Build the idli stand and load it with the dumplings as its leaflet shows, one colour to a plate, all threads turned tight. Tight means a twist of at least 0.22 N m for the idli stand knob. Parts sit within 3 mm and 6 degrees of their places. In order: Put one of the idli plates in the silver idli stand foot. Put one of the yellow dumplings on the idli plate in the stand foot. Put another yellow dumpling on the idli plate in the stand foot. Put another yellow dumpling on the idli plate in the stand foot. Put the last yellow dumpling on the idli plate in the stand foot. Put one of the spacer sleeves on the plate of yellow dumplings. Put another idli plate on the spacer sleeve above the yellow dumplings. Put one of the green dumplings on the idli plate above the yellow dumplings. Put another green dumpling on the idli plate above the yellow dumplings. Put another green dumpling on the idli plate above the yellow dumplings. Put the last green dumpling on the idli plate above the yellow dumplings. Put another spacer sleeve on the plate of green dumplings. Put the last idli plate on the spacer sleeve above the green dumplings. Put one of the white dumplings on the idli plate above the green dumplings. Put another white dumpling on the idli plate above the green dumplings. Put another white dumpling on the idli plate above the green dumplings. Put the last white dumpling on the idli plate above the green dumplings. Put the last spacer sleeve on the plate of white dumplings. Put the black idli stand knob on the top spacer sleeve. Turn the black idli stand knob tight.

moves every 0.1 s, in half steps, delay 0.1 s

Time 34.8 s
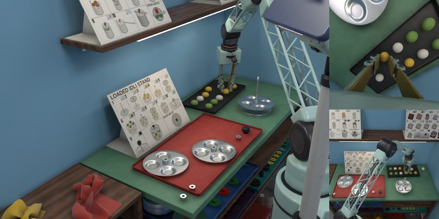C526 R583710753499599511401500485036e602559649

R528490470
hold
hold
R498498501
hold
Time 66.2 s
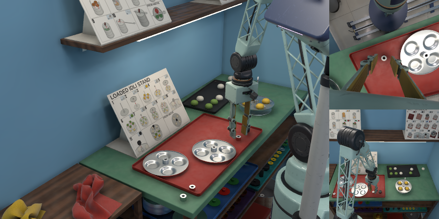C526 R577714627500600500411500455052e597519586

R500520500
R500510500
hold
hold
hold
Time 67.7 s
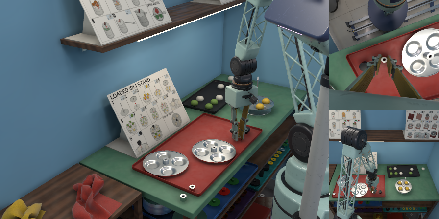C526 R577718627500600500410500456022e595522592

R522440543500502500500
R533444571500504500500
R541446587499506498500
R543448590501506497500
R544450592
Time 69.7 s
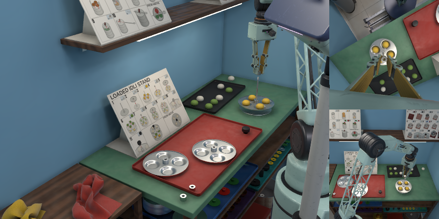C526 R616668708500600498405499469022e621525606

hold
hold
R500500500
hold
hold
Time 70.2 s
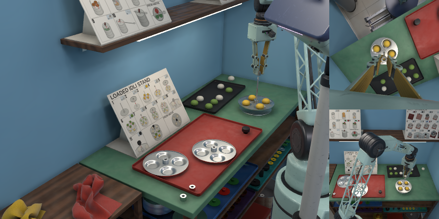C526 R616669709500600500405500469022e621526606

hold
R500510500
R500520500
R500526500
R502528499
R502544499
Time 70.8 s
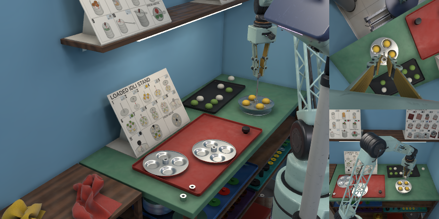C526 R616672709500600500405500469022e621527608

R500560500
R500570500
R499574498
R500576500
R500572500
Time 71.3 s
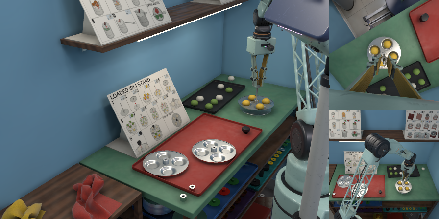C526 R616688709500600499405500469022e620531616

R500564500
R500550500
R501530497
R500512500
R500502500
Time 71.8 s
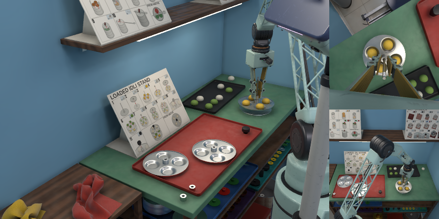C526 R616704709500600500405500469022e620537625

hold
hold
R500500500501500502529
hold
hold
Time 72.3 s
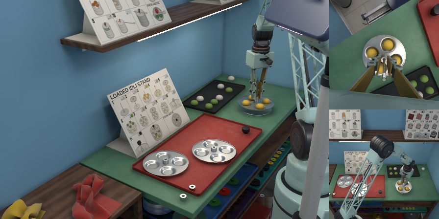C526 R616704709500600500405500469022e620537625

hold
hold
hold
hold
hold
R498482487
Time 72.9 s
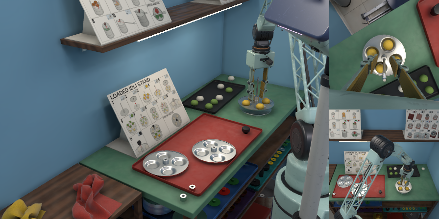C526 R616704709500600500405500469052e620536624

R495466469500496500500
R491468433500492500500
R485488407499488498500
R471498394499488498500
R456500395498486501500
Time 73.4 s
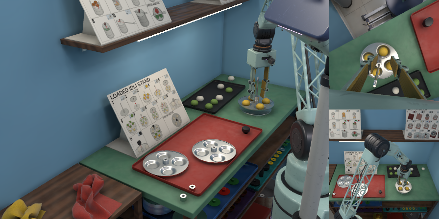C526 R614699696500600501407500464052e619530613

R445504400496486500500
R436504404496486500500
R431506407496486500500
R429506408496486502500
R428508411495486503500
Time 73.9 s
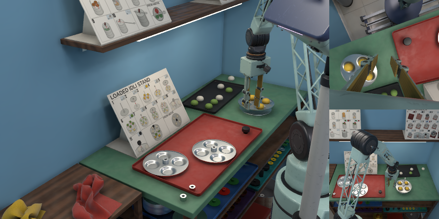C526 R600700670501600502412502453052e612522597

R427506409495486503500
R428506411496486504500
R427506409496486504500
R428508411496486504500
R428508411495486503500
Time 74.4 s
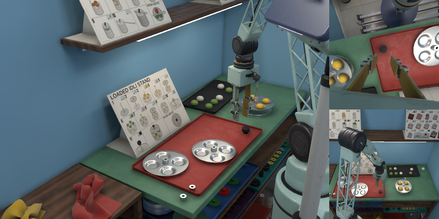C526 R581701645501600502419502442052e603518584

R430506410495486503500
R427506409494486505500
R427506409494488505500
R429508408496486504500
R429508413496486504500
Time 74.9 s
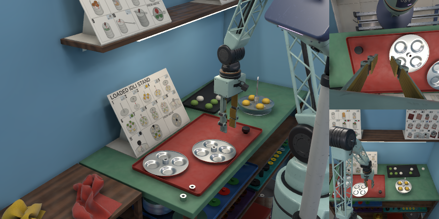C526 R562703621502600502426503432052e595516573

R435508416494488505500
R445512431492490506500
R458516447493492504500
R476514470493496504500
R489510488
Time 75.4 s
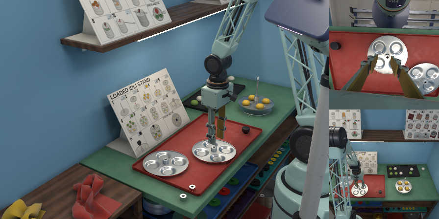C526 R547706602502600503434503425052e586516565

hold
hold
hold
R498514501
R500528500
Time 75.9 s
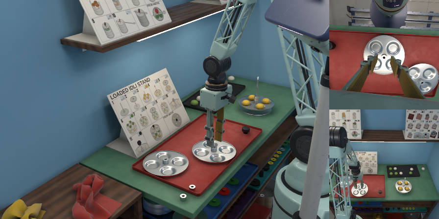C526 R546707600500600500434500425052e585516566

R498534501
R499530498
R499520498
R500510500
R502502499
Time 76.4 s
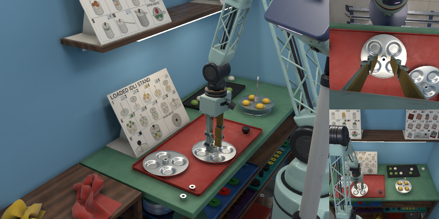C526 R545714600500600500434500425052e578520572

R500502500
hold
hold
R500500500500500500460
R500500500500500500460
R500500500500500500460
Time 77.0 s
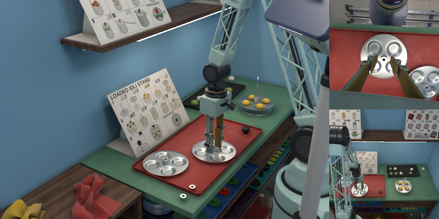C526 R545715600500600500434500425052e578520573

R500500500500500500460
R500500500500500500464
hold
hold
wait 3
R505478506
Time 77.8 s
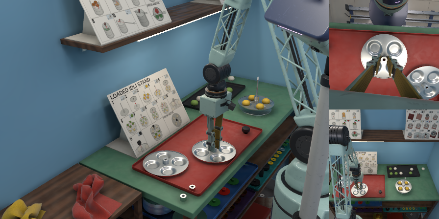C526 R545715600500600500434500425025e578520573

R512454519500502500500
R528442542500510500500
R541446569500514500500
R555448582499516498500
R557450586503518496500
